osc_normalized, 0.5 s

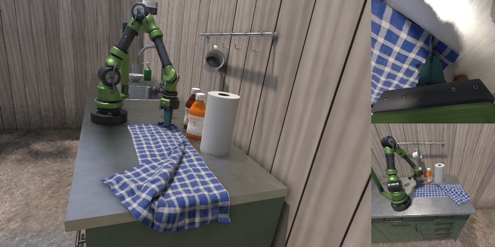R 287 32 27, 0 0 -100, 19 98 0, 4. Camera 561 -962 385, -17 93 -32, 97 22 11

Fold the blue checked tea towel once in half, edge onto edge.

[-0.006, -0.018, 0.065, 0.000, 0.000, 0.000, 0.28]
